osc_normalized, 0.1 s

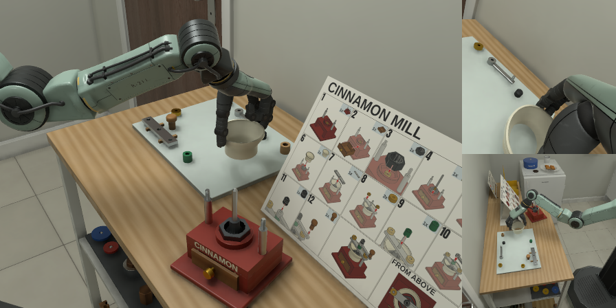R 682 -401 113, 0 0 -100, 100 3 0, 96, tips 20 -2 150, 30 115 152, 8 112 150, -13 48 73. Base. Camera 47 -1087 668, 55 63 -55, 75 -66 0

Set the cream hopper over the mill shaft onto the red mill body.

[-0.073, -0.068, 0.103, -0.003, -0.003, 0.010, -0.41, -0.004, 0.009, -0.004, 0.000, 0.000, 0.000, 0.000, 0.000, 0.000, 0.000, 0.000, -0.006, 0.000, 0.000, 0.000]
